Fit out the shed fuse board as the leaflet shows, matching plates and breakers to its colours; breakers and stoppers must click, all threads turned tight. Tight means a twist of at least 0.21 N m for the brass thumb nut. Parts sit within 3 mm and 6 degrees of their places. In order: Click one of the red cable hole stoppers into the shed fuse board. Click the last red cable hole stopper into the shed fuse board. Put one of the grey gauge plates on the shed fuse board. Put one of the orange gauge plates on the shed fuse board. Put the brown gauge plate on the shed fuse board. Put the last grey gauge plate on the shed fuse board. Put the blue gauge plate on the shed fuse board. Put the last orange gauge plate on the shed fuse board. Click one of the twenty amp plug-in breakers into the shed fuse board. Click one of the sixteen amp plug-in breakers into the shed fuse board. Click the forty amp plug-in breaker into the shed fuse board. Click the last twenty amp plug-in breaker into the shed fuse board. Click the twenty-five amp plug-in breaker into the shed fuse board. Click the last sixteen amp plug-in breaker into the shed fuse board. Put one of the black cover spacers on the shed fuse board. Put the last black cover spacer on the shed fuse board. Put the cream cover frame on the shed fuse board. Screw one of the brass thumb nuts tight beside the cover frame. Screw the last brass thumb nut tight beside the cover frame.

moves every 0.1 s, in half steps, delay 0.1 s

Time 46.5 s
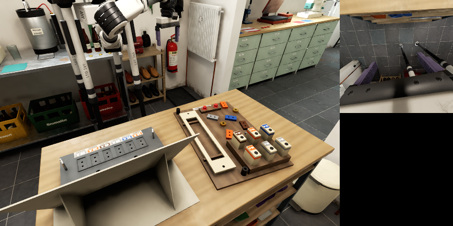C536 R498571505500600499420499439110e449528431

hold
B502502499
B508507497
B516514495
B524522492
B530528490
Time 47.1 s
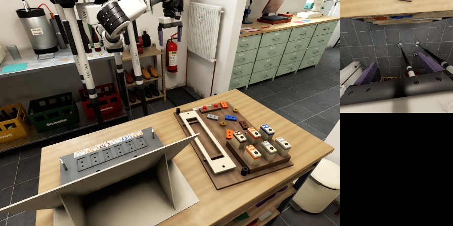C536 R503571503500600499420500440110e452528430

B535533488
B540536487
B543538486
B543539486
B543539485
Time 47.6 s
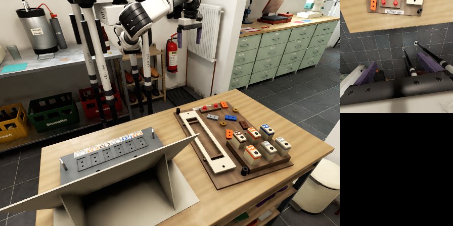C536 R529571492500600499417500444110e472528422

B541537486
B537534487
B532529489
B527524491
B520518494
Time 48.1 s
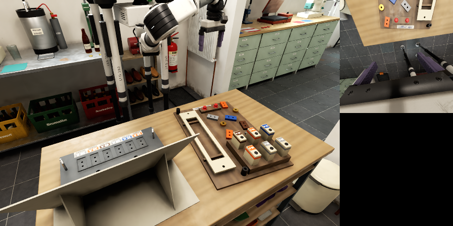C536 R552571480500600499414499448110e494528413

B512511496
hold
hold
hold
hold
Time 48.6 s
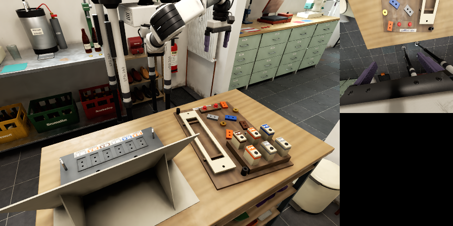C536 R557571477500600499414500449110e499528410

hold
hold
hold
R501518489500500500460
R505540478500502500460
R507562465500502500460
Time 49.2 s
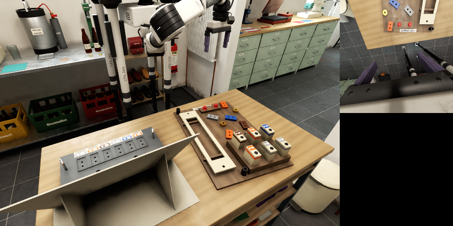C536 R557572476500600499414499449110e499529409

R506576458500502500500
R506584454500504500460
R507586452500504500460
R509586453501502498460e473548482
R507586452501504498500e470544484
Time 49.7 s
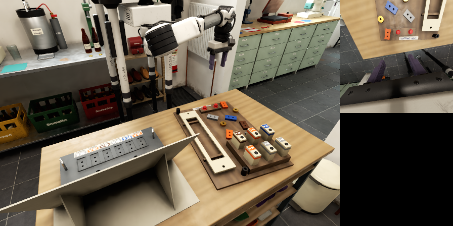C536 R559593465499600500413499451056e494541403

R507586452e473544486
R508586455498502499500
R507588461498502499500
R505586469
R503570481500502500500
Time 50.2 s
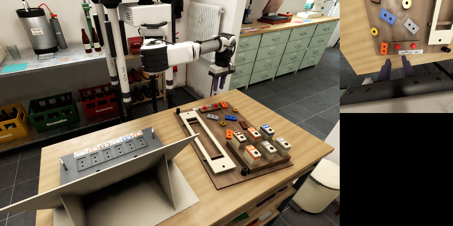C536 R561617453500600500412500453030e488554400

R500550491e499522497
R501528498e501508498
hold
R500500500
hold
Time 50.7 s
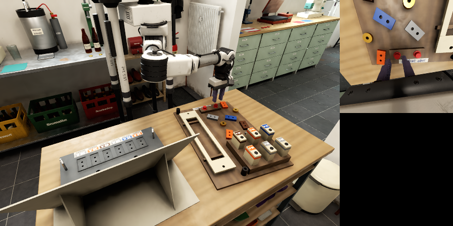C536 R561628451500600500411500454030e488560399

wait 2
R497518501
R496538503
R496542503
R499534502
R500520500
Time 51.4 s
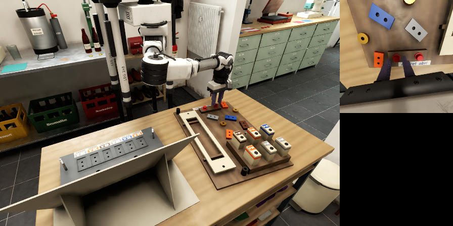C536 R560634451500600500411500454030e488563399

hold
hold
R500500500498502499470
hold
R500500500500500500500
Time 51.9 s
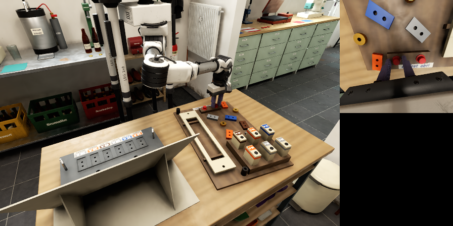C536 R560637451500600500411500455030e488565399

hold
hold
hold
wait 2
R498476499e497482501
R495452497e488470501
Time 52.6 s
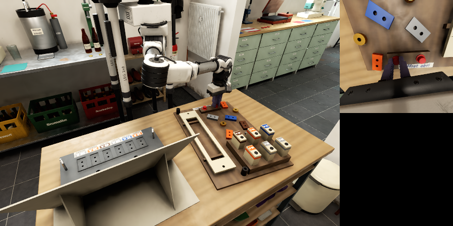C536 R560637451500600500411500455016e488565399

R479436484e465464502
R460430468e431462502
R440440451e406472507
R427460442e385482512
R422476437e379490520
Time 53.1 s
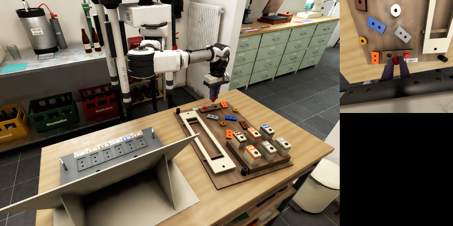C536 R552621444500600500411500455016e474556400

R420484433
R420490433
R420492433
R417494434e395504551
R420494433e402502555
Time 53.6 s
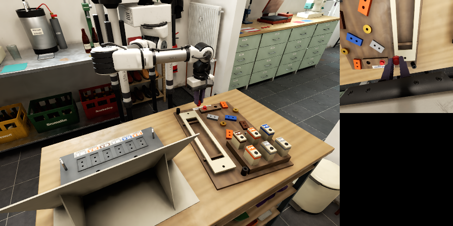C536 R531617427500600500411500455016e442557408

R420492433e414504557
R420492433e423508557
R419492435e433510555
R420494433500500500500e443508554
R420494433e451506551
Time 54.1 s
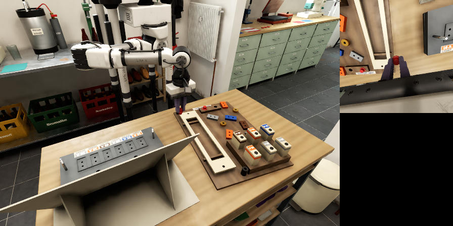C536 R509615409500600500411500455016e420559424

R419494435e457506548
R419492435e464504542
R420492433e473502535
R420492433e477500531
R420492433e483500525
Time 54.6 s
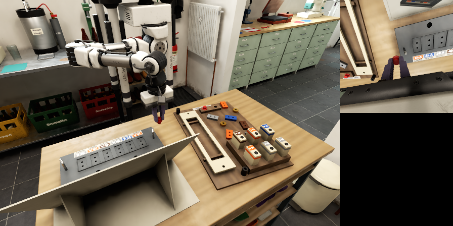C536 R487613391501600501411501454016e409561436

R419492435e488498519
R419494435e490500515
R420494433e493504510
R420494433e499498502
R420494433e500500500
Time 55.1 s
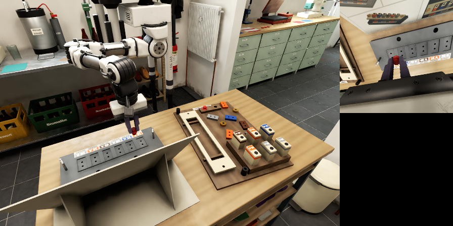C536 R465611373501600501411501454016e405561441

R421498434e503504495
R423510435e508502489
R425524436498500499500e509508487
R435546443
R449564455
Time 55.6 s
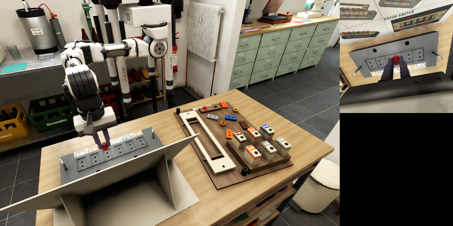C536 R443613356501600501411501454016e407562438

R471568474
R488554489
R497530496499500502500
hold
hold
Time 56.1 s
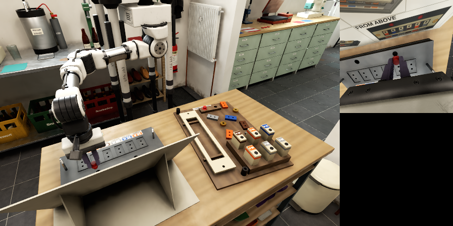C536 R436626349501600500411501454016e409570436

hold
R505510498
R508520497501500503500
R508524497e505506496
R505520498e502502496
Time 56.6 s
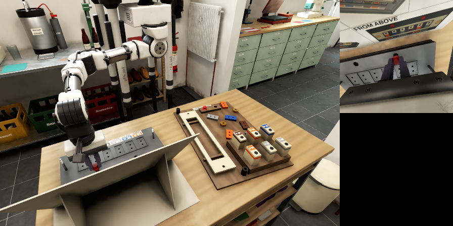C536 R437629349499600500411500454016e409571435

R501518498
R500518500
R500516500
R499520502
R500520500
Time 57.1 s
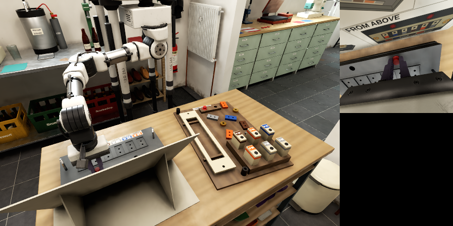C536 R437634349499600500411499454016e410572434

R500526500
R500528500
R500526500
R500516500
R500506500
R500500500
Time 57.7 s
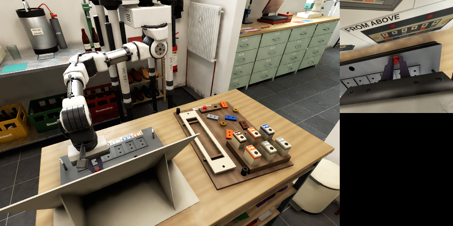C536 R437634349499600500411499454016e410573434

R500496500
R500494500
hold
hold
R500498500500500500510
R500500500500500500509
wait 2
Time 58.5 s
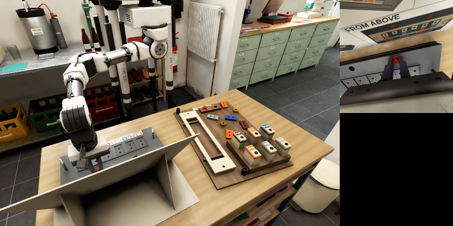C536 R437634349499600500411499454016e409573435

hold
hold
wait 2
R502478501
R506452505
R523436521
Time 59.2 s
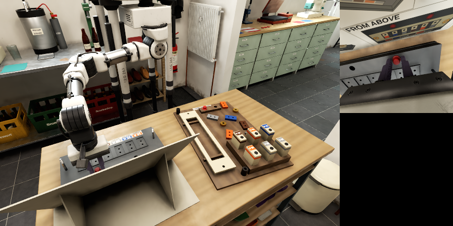C536 R437632349499600500411499454025e409573435

R543434538500500500505e488462519
R562448555
R572468565
R577484569
R578494572e491498513
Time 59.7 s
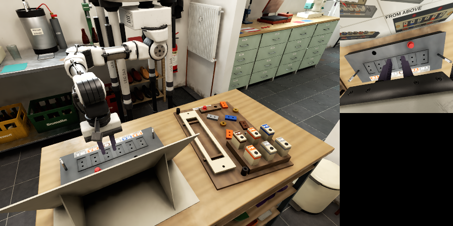C536 R450618360499600500411499454025e406566439

R579500573e493496510
R580502571e499494502
R580504571e501500498
R580502571e504502493
R580500571e510496485
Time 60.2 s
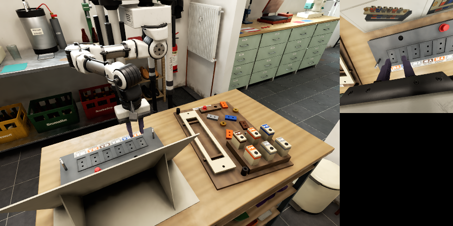C536 R471618379499600500411499454030e405565441

R580502571e513496480
R580502571e519500472
R580502571e525500466
R580502571e529492461
R578500570
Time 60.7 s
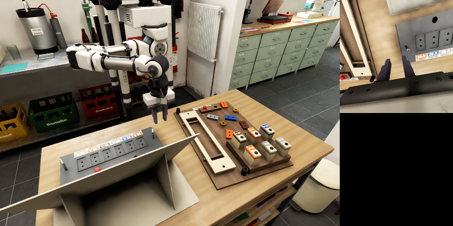C536 R492618399499600500411499455030e410564434

R580500571
R580502571
R578502570e564488443
R578500572501498498500e575486442
R579500573e585488441
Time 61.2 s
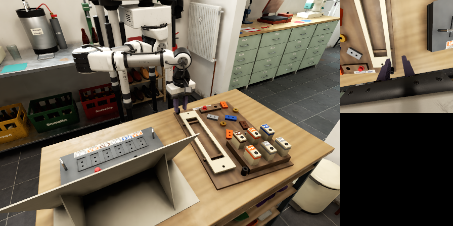C536 R514618418499600500411499455030e424561420

R580502571e596488442
R578508570
R577514569
R573530567
R566544559
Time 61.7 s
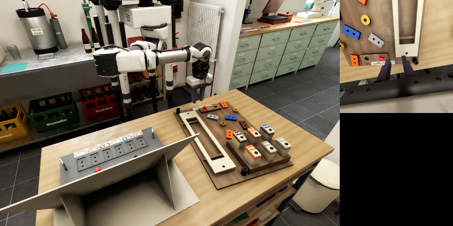C536 R535620437500600500411500454030e450558405

R545548539
R521546520e536516492
R505528507
R502508501
hold
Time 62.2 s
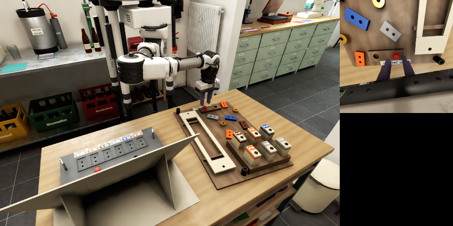C536 R545631446500600500411500454030e468562400

R500500500
R500502500
R500514500
R501528498
R500530500
R500526500
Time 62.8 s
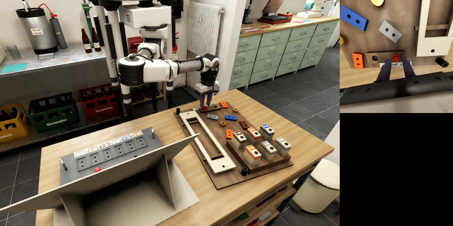C536 R545634446500600500411500454030e468564400

hold
R500504500
hold
R500500500500500500470
hold
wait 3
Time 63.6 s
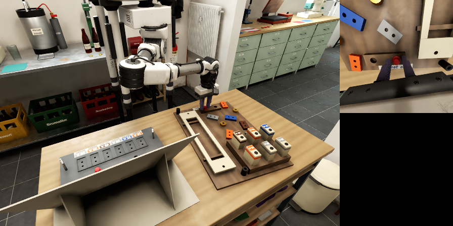C536 R545637446500600500411500454025e468566400

hold
hold
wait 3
R498478499
R494454495
R477440475
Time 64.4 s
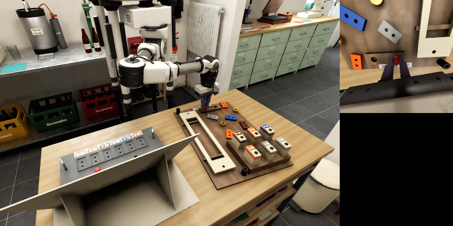C536 R545634446500600500411500454016e468565400

R455440452e421466522
R438454436e399474533
R431472428e393488541
R427484424e394498548
R428488422
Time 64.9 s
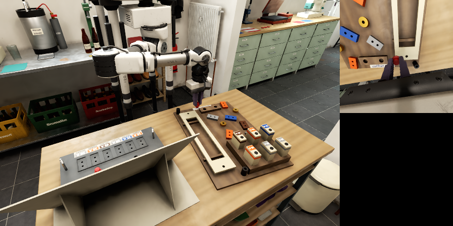C536 R531622431501600500411501454016e446559406

R427492424
R427494424
R428494422e435502552
R428494422e446500548
R427494424e451498547
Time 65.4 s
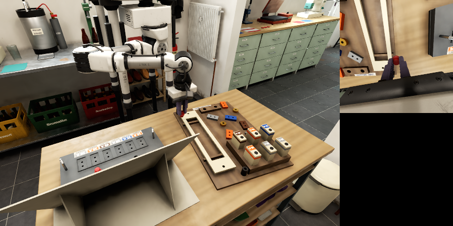C536 R511620410500600501411501454016e423561421

R427494424
R425494423
R427494424
R427494424e481498524
R428494422e486494518
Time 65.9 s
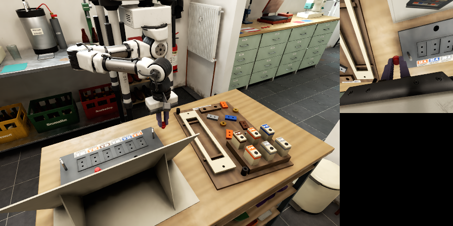C536 R489618387500600501411501454016e411562433

R428498422e493500510
R429506425e495508506
R431522428e496516503
R438536434e503520495
R458546455e503524495
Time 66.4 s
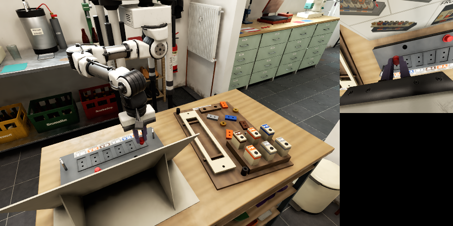C536 R472620369500600501411501454016e410564434

R480546478e502522496
R495530493
hold
hold
R500500500
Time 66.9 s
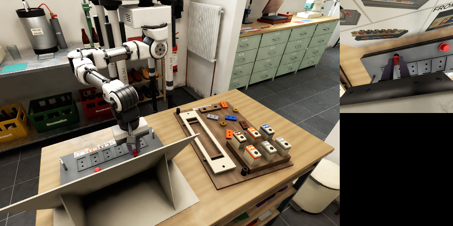C536 R468628365500600500411500454016e410568434

R500502500
R500510500
R500516500
R500516500
R500514500
R502516501
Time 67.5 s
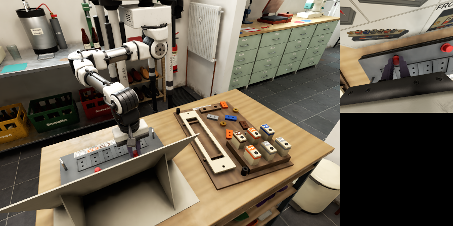C536 R468631365500600500411500454016e410570434

R502518501
R500518500
R500516500
R500520500
R500526500502500501500
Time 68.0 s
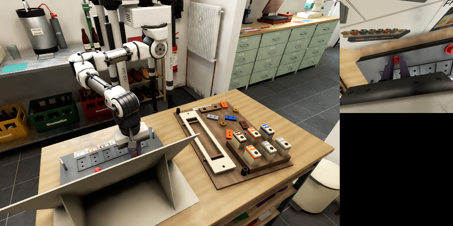C536 R468634365500600500411500454016e410572434

R500528500
R500526500
R500516500
R500506500
R500500500
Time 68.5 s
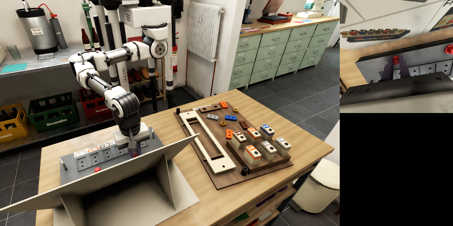C536 R468634365499600500411500454016e410572434

R500496500e501488498
R500494500e500492500
Re500496496
hold
hold
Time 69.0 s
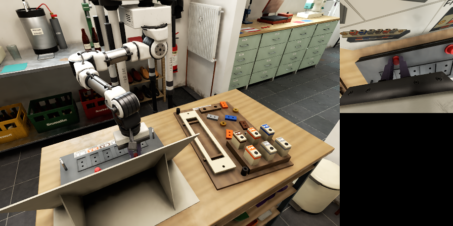C536 R468634365499600500411500454016e410571434

R500498500500500500510
R500500500500500500509
hold
hold
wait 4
R502476501
